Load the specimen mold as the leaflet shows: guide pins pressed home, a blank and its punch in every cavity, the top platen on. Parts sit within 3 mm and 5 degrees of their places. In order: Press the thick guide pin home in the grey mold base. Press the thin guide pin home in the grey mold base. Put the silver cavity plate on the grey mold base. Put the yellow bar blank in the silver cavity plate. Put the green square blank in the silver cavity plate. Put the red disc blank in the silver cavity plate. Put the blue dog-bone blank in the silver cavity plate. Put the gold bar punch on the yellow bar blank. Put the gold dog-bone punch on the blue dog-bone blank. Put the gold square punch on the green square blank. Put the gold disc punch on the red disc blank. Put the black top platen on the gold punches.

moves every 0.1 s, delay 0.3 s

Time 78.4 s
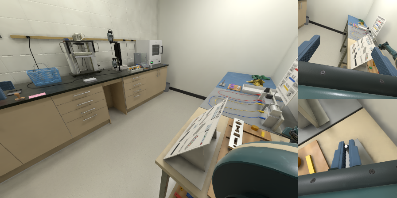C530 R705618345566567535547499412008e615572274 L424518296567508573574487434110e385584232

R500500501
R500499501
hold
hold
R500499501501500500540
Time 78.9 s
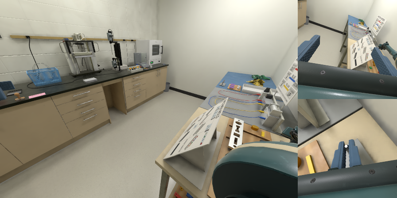C530 R704617344566567535547499412008e615572273 L424518296567508573574487434110e385584232

R500499501501500500540
R500500500500500500540
R500500499500500500540
R500500499500500500540
R500501499500500500532
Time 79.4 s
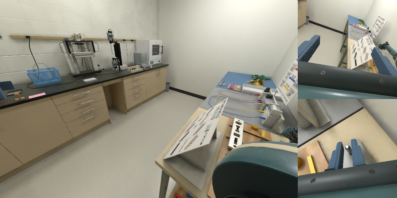C530 R704617345566567535547500412022e615572273 L424518296567508573574487434110e385584232

R500501500
hold
hold
hold
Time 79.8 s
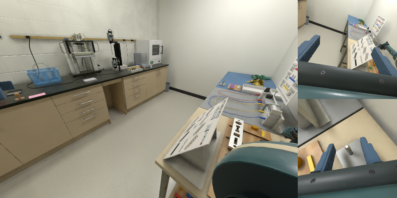C530 R704617345566567535547500412058e615572273 L424518296567508573574487434110e385584232

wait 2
R500498500
R500492500
R498485500499500500500
R489481504499498501500
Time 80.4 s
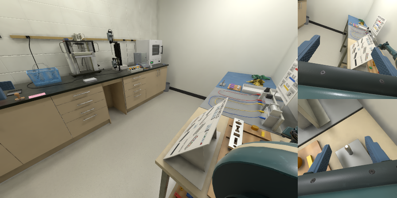C530 R704617345566567535547500412072e615572273 L424518296567508573574487434110e385584232

R477481509499496503500
R463488514498494504500
R451494520497492505500
R446499521496491506500
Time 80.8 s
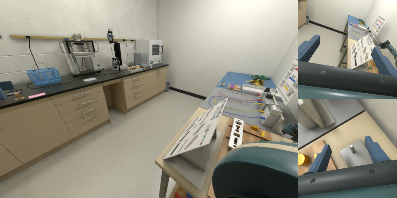C530 R701611346564568536549500413072e616571270 L424518296567508573574487434110e385584232

R446500522496491506500
R446502521496491506500
R445502522496490506500
R448503521496491506500
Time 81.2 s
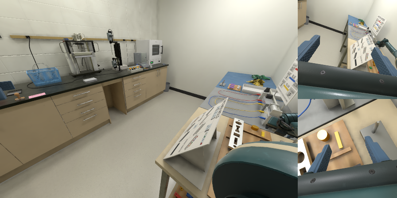C530 R679608354554574540559500419072e616572265 L424518296567508573574487434110e385584232

R452504519496492505500
R459506516497493504500
R467506513497494504500
R478507509498496503500
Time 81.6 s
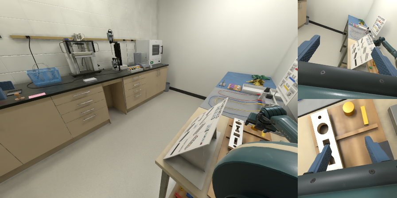C530 R656609363542581541569500428072e616573267 L424518296567508573574487434110e385584232

R486508506499497502500
R493505502
hold
hold
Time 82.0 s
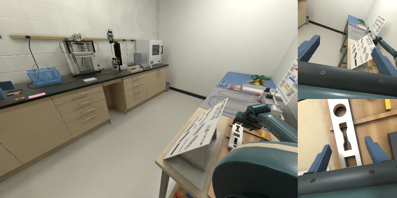C530 R643612367536584541575501433072e615572270 L424518296567508573574487434110e385584232

hold
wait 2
R500509500
R500517500
R500521500
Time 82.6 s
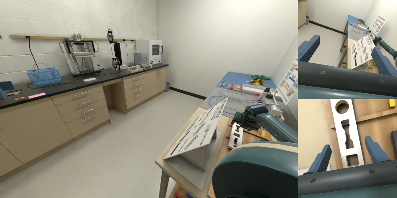C530 R642613368535584541575501434072e615572270 L424518296567508573574487434110e385584232

R500521501
R500518500
R500513500
R500507500
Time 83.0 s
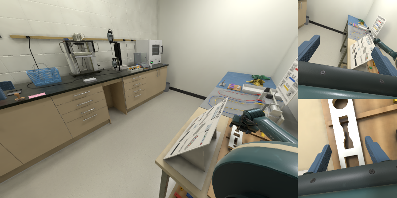C530 R642620368535584541575501434072e614574270 L424518296567508573574487434110e385584232

hold
hold
hold
R500500500500500500474
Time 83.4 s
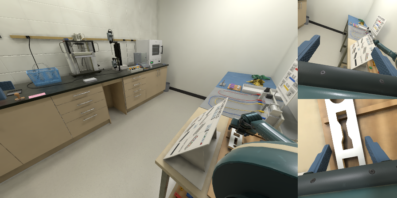C530 R642625368535584541575501434072e614575271 L424518296567508573574487434110e385584232

hold
hold
hold
hold
hold
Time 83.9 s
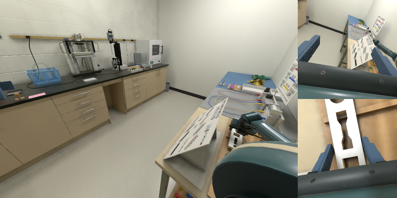C530 R642625368535584541575501434056e614575271 L424518296567508573574487434110e385584232

R500495500
R500486500
R502473497
R506462491
R514460479
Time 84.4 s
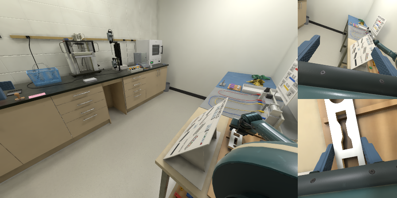C530 R642625367535585541575501434056e614575270 L424518296567508573574487434110e385584232

R523464467
R530475458500501500500
R533484453
R534491451
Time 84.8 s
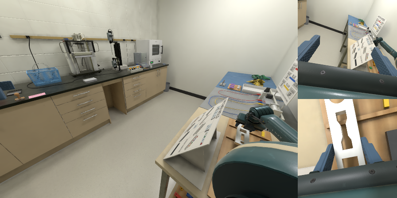C530 R645611363534584541575501434056e615573266 L424518296567508573574487434110e385584232

R534495451e493509471
R532499453e490514478
R531501454
R528502459
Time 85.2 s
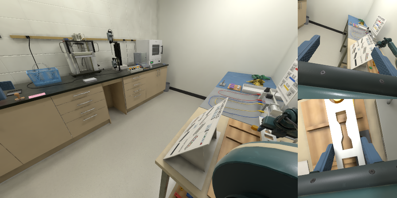C530 R659603343534585541575501434056e615575252 L424518296567508573574487434110e385584232

R523502467
R516506477
R508509488
R502508495
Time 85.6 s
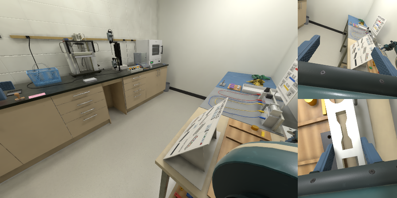C530 R673604324535584541575501434056e611579243 L424518296567508573574487434110e385584232

hold
hold
hold
R500498500
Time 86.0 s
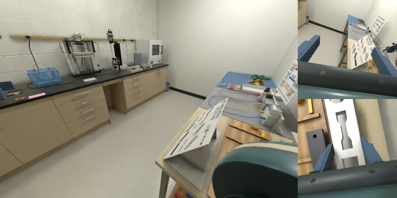C530 R678608317535584541575501434056e610580240 L424518296567508573574487434110e385584232

hold
R500500500500500499500
R499502500499500498500
R499504500
R499504500
R500503499
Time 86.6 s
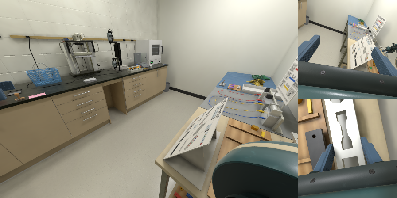C530 R678608317535584541575500434056e610580240 L424518296567508573574487434110e385584232

R500503499
R499504500
R499504500
R499503500
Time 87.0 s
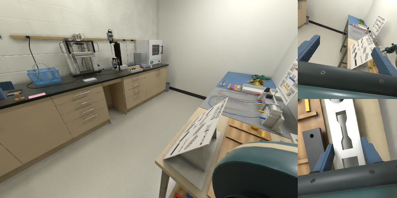C530 R678611317536584540575499434056e610580240 L424518296567508573574487434110e385584232

R500503500
R500504500
R500504500
R500503500
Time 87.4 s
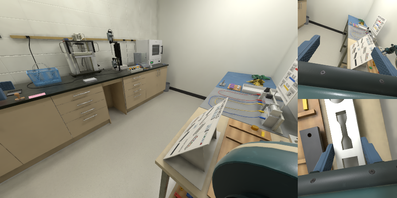C530 R678613317536584540575499434056e609581240 L424518296567508573574487434110e385584232

R499503500
R499504500
R500504500
R500503500
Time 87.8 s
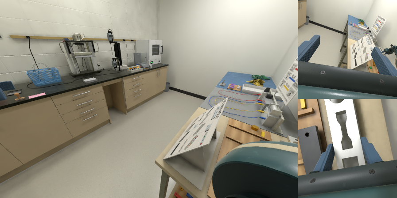C530 R678615317536584540575499434056e609582240 L424518296567508573574487434110e385584232

R499503500
R499504500
R500504500
R500504500
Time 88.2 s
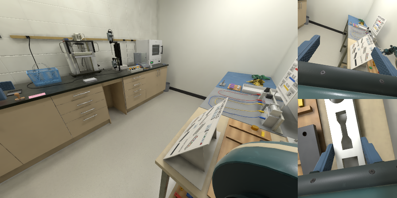C530 R678618317536584540575499434056e608583240 L424518296567508573574487434110e385584232

R499504500
R499504500
R500504500
R500503500
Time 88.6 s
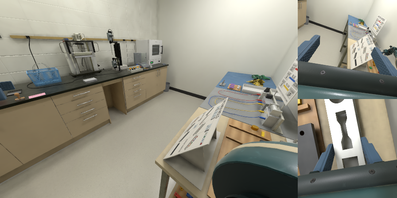C530 R678620317536584540575499434056e608583240 L424518296567508573574487434110e385584232

R499503501
R499504501
R500504501
R500504501
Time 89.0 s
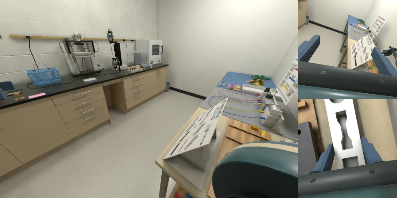C530 R678623317536584540575499434056e607584240 L424518296567508573574487434110e385584232

R499504501e498505503
R499504501
R500499500
hold
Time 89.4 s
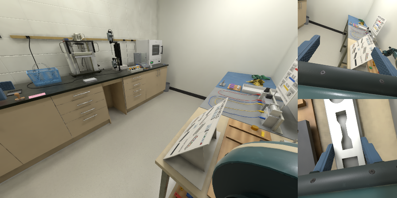C530 R679625317537584540575499434056e607585240 L424518296567508573574487434110e385584232

hold
hold
hold
hold
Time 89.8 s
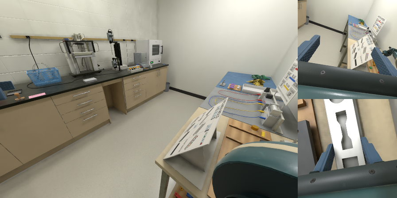C530 R678624317536584540575499434056e607586240 L424518296567508573574487434110e385584232

R500501501499500500514
R500500501499500500511
hold
hold
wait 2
